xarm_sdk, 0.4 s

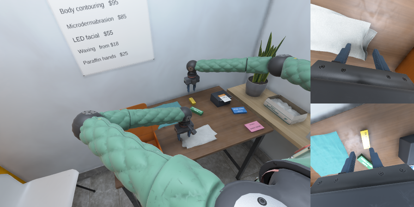R 943 -222 140, 0 0 -100, -14 -99 0, 39. L 623 36 50, 0 0 -100, 7 100 0, 61. Base. Camera 100 354 856, 74 -22 -64, -38 -92 -12
right.set_servo_cartesian([943.5, -222.4, 140.2, -179.8, 0.2, -7.8])
right.set_gripper_position(301)
left.set_servo_cartesian([623.0, 36.3, 50.0, 179.9, 0.1, 175.8])
left.set_gripper_position(472)
base.move(0.0, 0.0, 0.0)

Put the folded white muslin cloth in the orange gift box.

right.set_servo_cartesian([943.5, -222.5, 140.3, -179.8, 0.2, -7.8])
left.set_servo_cartesian([623.0, 37.2, 46.4, 180.6, 0.2, 175.2])
left.set_gripper_position(449)
